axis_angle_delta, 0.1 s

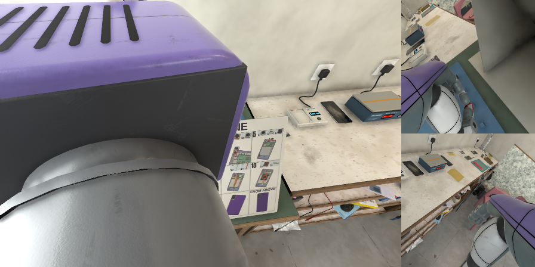R 355 -11 1266, 0 0 -100, 100 0 0, 96, tips 15 -12 123, 21 106 124, 4 106 125, -13 107 122. L 219 400 909, -4 -4 -100, -94 33 2, 0, tips 17 -35 106, 19 -57 107, 6 -43 69, -10 -41 61. Base. Head 70 50. Camera 65 73 1399, 22 61 -76, 94 -34 0

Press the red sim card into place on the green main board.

right position: 0.0 0.0 0.0
left position: -5.1 0.8 0.3; rotation: 0.08 0.23 0.97 2.1; gripper: 0.0; thumb: 0.0 -0.2 -0.1; index: 0.0 0.1 -0.1; middle: 0.0 0.0 0.1
base: 0.0 0.0 0.0
